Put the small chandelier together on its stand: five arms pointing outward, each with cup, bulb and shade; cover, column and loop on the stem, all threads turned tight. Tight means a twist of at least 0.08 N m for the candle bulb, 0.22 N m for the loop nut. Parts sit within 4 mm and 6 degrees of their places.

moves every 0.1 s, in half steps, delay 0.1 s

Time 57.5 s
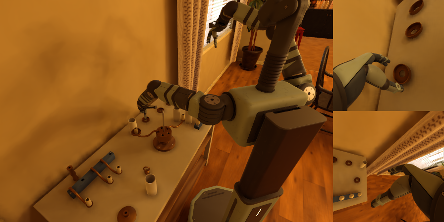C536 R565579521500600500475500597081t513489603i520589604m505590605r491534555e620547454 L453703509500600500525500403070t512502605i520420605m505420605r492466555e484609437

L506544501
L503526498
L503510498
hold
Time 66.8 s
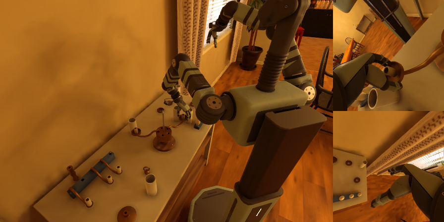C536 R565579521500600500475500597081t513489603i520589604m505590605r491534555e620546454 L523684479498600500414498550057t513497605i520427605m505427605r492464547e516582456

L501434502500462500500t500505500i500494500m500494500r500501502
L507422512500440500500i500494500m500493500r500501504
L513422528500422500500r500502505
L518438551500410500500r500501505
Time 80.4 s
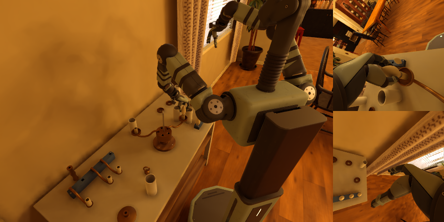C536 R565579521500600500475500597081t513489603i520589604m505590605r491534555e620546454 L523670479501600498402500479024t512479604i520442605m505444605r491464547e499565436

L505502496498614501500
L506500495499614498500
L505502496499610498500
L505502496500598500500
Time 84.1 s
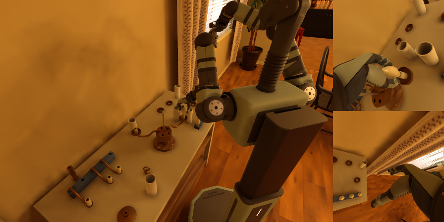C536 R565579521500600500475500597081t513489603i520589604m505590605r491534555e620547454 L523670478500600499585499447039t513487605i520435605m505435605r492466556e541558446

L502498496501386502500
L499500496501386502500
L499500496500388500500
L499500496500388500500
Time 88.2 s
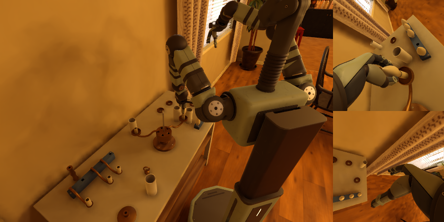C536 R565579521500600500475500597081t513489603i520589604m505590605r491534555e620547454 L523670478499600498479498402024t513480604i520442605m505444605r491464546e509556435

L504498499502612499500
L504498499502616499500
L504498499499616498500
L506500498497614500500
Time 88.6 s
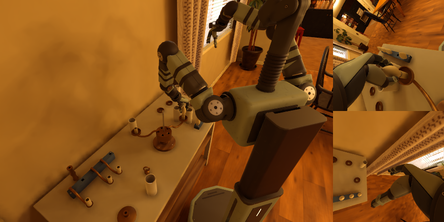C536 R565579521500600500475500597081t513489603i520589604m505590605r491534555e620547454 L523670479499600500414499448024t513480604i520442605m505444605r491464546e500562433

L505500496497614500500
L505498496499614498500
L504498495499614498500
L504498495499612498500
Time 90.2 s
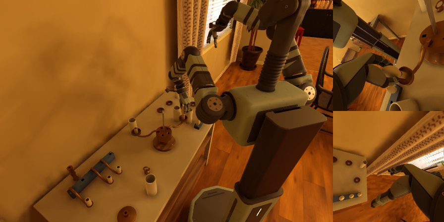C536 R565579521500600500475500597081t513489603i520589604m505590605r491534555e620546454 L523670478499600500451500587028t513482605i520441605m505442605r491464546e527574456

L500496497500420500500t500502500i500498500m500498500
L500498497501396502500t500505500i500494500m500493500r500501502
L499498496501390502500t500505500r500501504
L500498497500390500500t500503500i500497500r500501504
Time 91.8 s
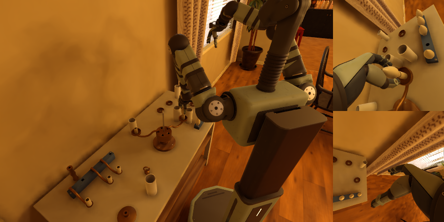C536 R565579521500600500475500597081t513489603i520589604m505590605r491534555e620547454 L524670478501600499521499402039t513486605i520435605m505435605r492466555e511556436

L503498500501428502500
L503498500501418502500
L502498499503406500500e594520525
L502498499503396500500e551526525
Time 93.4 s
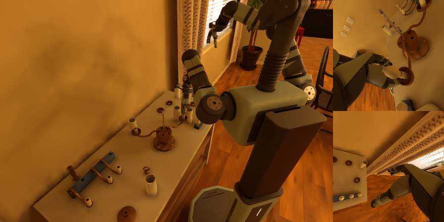C536 R565580521500600500475500597081t513489603i520589604m505590605r491534555e620546454 L523671479500600500512500599039t513486605i520435605m505435605r492466555e527578458

hold
hold
hold
hold
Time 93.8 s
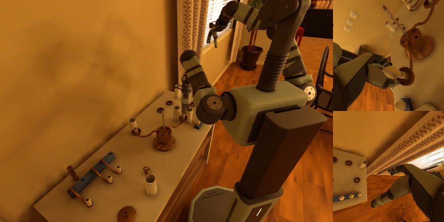C536 R565579521500600500475500597081t513489603i520589604m505590605r491534555e620546454 L524670478500600500507500600039t513486605i520435605m505435605r492466555e525579457

L500500497
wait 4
Lt500498500i500502500m500502500
L500498497t500494500i500506500m500505500
Li500509500m500508500
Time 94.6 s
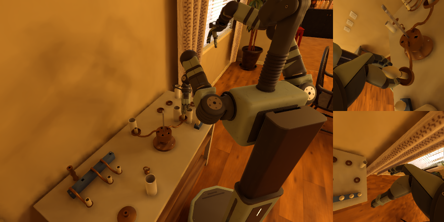C536 R565579521500600500475500597081t513489603i520589604m505590605r491534555e620546454 L523671478500600500507500600037t513486605i520436605m505436605r492466555e525579457

Lt500495500i500505500m500505500
Lt499500500i500505500m500505500
L500498497500508500500t500495499i499502499m500501499
L500500497500546500500t501487497i499506498m500504498r500500499
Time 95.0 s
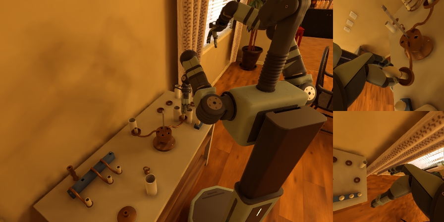C536 R565579521500600500475500597081t513489603i520589604m505590605r491534555e620546454 L523670478500600500508500600028t513483605i520442606m505442605r492466555e525579457

L503500498500588500500t502480494i499509497m500507497r500500497
L505498496500608500500t502479494
L503498498499612498500i499510498m500508498r500500498
L500498497499614498500r500500498e556456478
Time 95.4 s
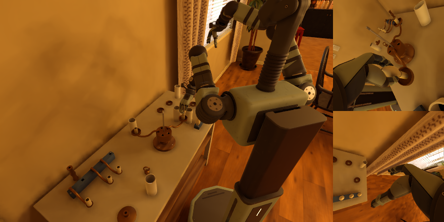C536 R565579521500600500475500597081t513489603i520589604m505590605r491534555e620546454 L523671478500600500565500576025t513479604i520442605m505443605r492466552e535573457

L500498497499614498500t501482495i498512497r500500498
L502498499499612498500r500500498
L502498499500614497500
L503498500500614497500r500500498
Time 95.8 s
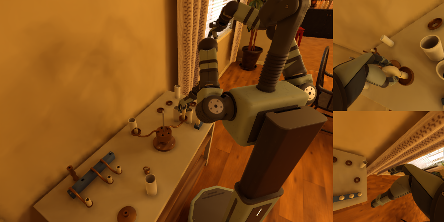C536 R565579521500600500475500597081t513489603i520589604m505590605r491534555e620547454 L523671478500600498600500502025t513480604i520442605m505443605r492466550e545564451

L503498500502612499500
L503498500500606500500
L503498500499598498500r500499499
L501498502499590498500e399484475
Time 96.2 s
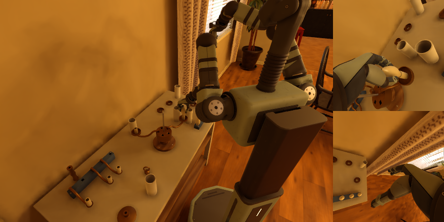C536 R565579521500600500475500597081t513489603i520589604m505590605r491534555e620547454 L523671478499600498571499430025t513480604i520442605m505443605r492466548e541558446

L501498502500580497500
L502498499500572500500
L502498499500570500500t502481494i499511497r500499499
L502498499500568500500
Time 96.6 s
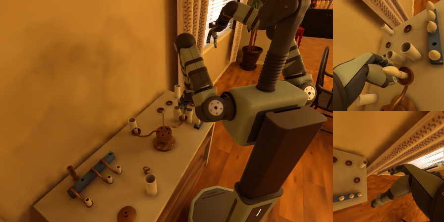C536 R565580521500600500475500597081t513489603i520589604m505590605r491534555e620546454 L523671478499600499522499402025t512480604i520442605m505443605r492465548e518556440

L502498499500564500500
L503498498500562500500
L503498498498562501500
L502498499498564501500
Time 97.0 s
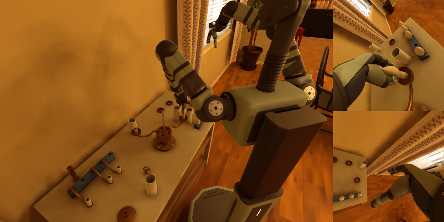C536 R565579521500600500475500597081t513489603i520589604m505590605r491534555e620546454 L523671478499600500476499403025t513480604i520442605m505443605r492464547e498560429

L502498499499564498500
L502500499499562498500
L503500498500562500500
L503498498498562501500
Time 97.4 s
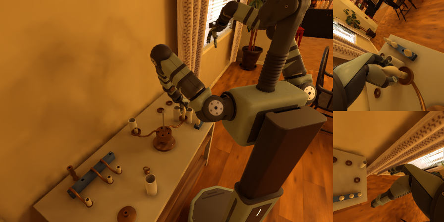C536 R565579521500600500475500597081t513489603i520589604m505590605r491534555e620546454 L523671478499600500435499424025t513480604i520442605m505443605r492464547e493563427

L503498498498562501500
L503500498500560500500
L502500496499560498500
L502498496497562500500
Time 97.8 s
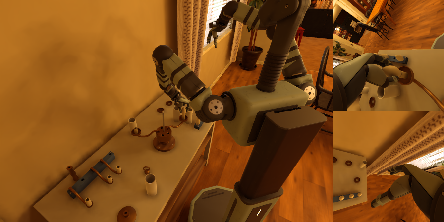C536 R565579521500600500475500597081t513489603i520589604m505590605r491534555e620546454 L523671478499600500408499460024t515480604i520442605m505444605r492464547e494565431

L500498497498554501500
L502500499500538500500t497482495
L500500497500526500500
L500500497500520500500
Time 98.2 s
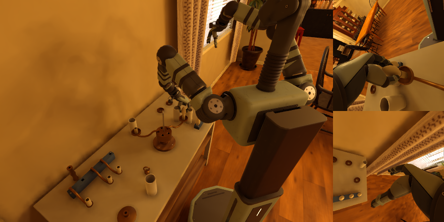C536 R565579521500600500475500597081t513489603i520589604m505590605r491534555e620546454 L523671478499600500400499493024t517479604i520441605m505444605r492464547e498567437

L500500497500494500500t493482495
hold
L500498497
hold
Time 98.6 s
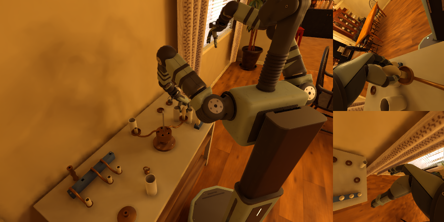C536 R565579521500600500475500597081t513489603i520589604m505590605r491534555e620546454 L523671478500600500400500493024t517479604i520441605m505444605r492464547e498567437

Lt493482494
Lt495489497i499508498m500504498
L502498499t499498500i500501500m500501500
L502496499t500501500i500499500m500499500
hold
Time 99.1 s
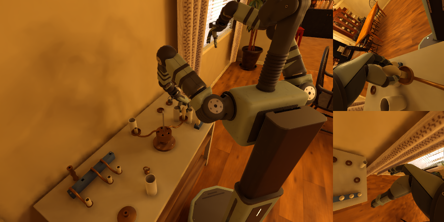C536 R565579521500600500475500597081t513489603i520589604m505590605r491534555e620546454 L523670478500600500400500492026t517480605i520440606m505443605r492464547e498567437

L503492498t500501500i500499500m500499500
L503482498m500499500
L503466498t500504500i500496500m500496500
L503446498t498507500i500493500m500492500r500501503
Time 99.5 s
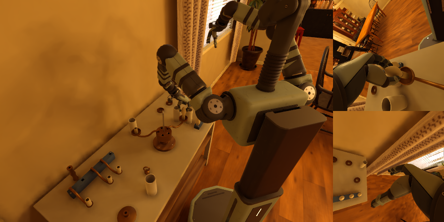C536 R565579521500600500475500597081t513489603i520589604m505590605r491534555e620546454 L523668478499600500400499493029t517482605i520438606m505442605r492464547e499566436

L506434501500498500500t497506500i500495500r500501504
L513432508500496500500i500498500r500500505
L527446522500494500500t498501500r500501505
L542474539500492500500r500501504
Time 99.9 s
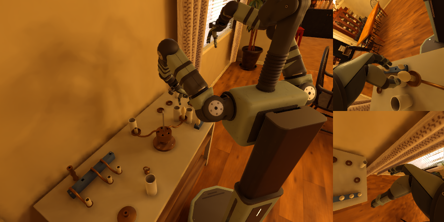C536 R565579521500600500475500597081t513489603i520589604m505590605r491534555e620546454 L525655480499600500400499491042t514488605i520433606m505434605r492465552e500559430

L556504555500488500500t499500500r500501503
L571534569500484500500t499500500
L582554576500480500500
L587562580500480500500
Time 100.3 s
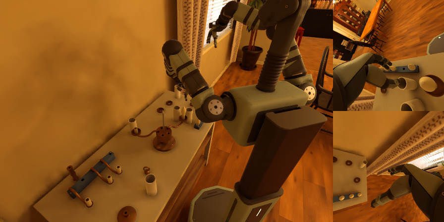C536 R565580521500600500475500597081t513489603i520589604m505590605r491534555e620546454 L537658492499600500402499481042t513488605i520433606m505434605r492466555e505561437

L587562580503480500500
L587562580503480500500
L585562581502478499500
L585562581500478500500
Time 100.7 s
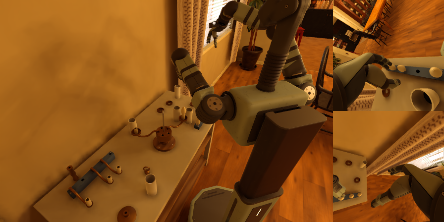C536 R565579521500600500475500597081t513489603i520589604m505590605r491534555e620546454 L555671510499600499406499467042t513488605i520433606m505434605r492466555e514575452

L579560576501480502500
L571552565503484500500
L555540551503488500500
L537524532503492500500
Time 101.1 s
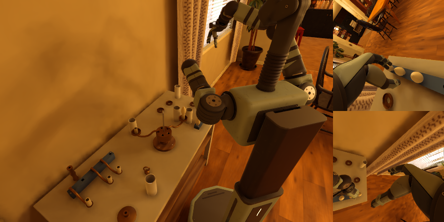C536 R565579521500600500475500597081t513489603i520589604m505590605r491534555e620546454 L571683525500600499411499455042t513488605i520433606m505434605r492466555e527592462

L520514517502494499500
L509506508
L504502502
L503500500501500502500
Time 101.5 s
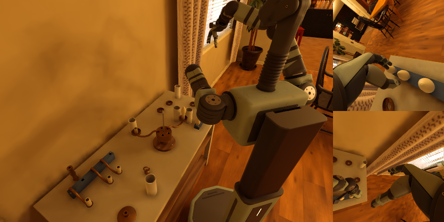C536 R565579521500600500475500597081t513489603i520589604m505590605r491534555e620546454 L575686530500600499413500451042t513488605i520433606m505434605r492466555e533599464

hold
hold
hold
hold
L499506496
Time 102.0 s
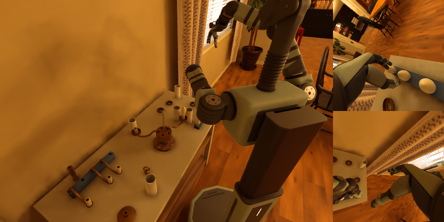C536 R565579521500600500475500597081t513489603i520589604m505590605r491534555e620546454 L575686530499600500413499451042t513488605i520433606m505434605r492466555e533599464

L501516494
L502534496502498499500
L504546495
L502552496
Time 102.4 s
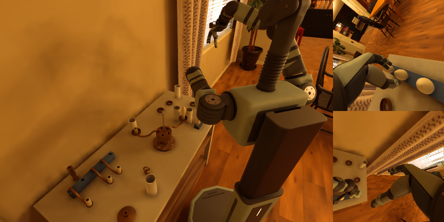C536 R565579521500600500475500597081t513489603i520589604m505590605r491534555e620546454 L575692530500600500413500451042t513488605i520433606m505434605r492466555e533602464

L500548497
L500534497
L502520496
hold
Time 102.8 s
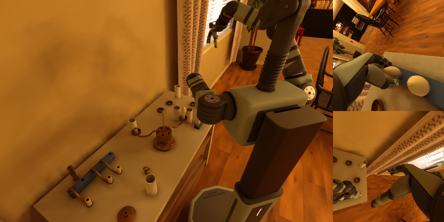C536 R565579521500600500475500597081t513489603i520589604m505590605r491534555e620546454 L575701530500600500413500451042t513488605i520433606m505434605r492466555e535611464

hold
hold
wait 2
Lt500496500i500504500m500503500
Lt500493500i500507500m500507500
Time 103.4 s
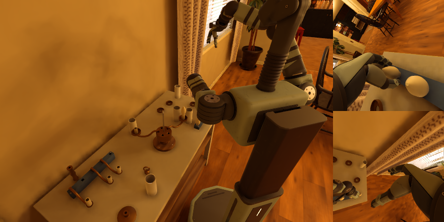C536 R565579521500600500475500597081t513489603i520589604m505590605r491534555e620546454 L576701529500600500413500451042t513488605i520433606m505434605r492466555e535613464

Lt500490500i500510500m500510500
Lt500495500i500506500m500505500
Lt500496500i500506500m500505500
Lt500495499i500503499m500502499
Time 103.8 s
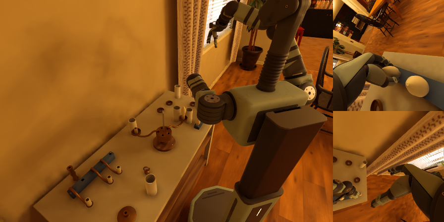C536 R565579521500600500475500597081t513489603i520589604m505590605r491534555e620546454 L576701529500600500413500451028t513481605i520441606m505442605r492466555e535613464

Lt501488497i499506498m500504498r500500498
Lt501483495i499507497m500506497
L500492497i499508498r500500497
L500482497t501484496i499510498m500507498
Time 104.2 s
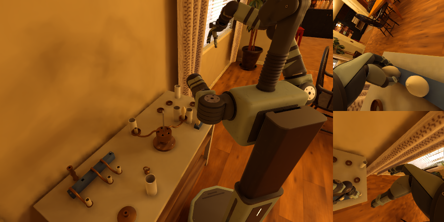C536 R565579521500600500475500597081t513489603i520589604m505590605r491534555e620546454 L576701529500600500413500451025t513480604i520442605m505443605r492466554e535613464

L498464497r500500498
L496446495500498500500t502484496r500500498
L488428494500490500500
L473416490500476500500r500500498e462416489
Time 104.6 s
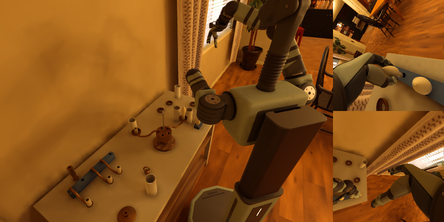C536 R565579521500600500475500597081t513489603i520589604m505590605r491534555e620546454 L575693529500600501414500449025t512480604i521442606m505443605r492466551e534606464

L451412484500458500500e448404477
L430414477500440500500m500507498r500500498
L414418472500424500500
L403422470500414500500
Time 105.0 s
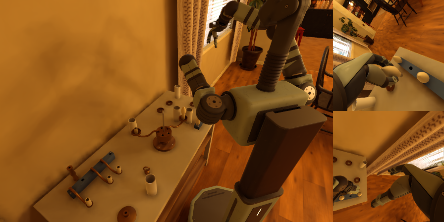C536 R565579521500600500475500597081t513489603i520589604m505590605r491534555e620546454 L563675526500600501437501422025t512480604i521442606m505443605r492466549e524585459

L397424469498410501500t503484496r500499499
L396426468498408501500
L396426468498406501500
L396430468498406501500
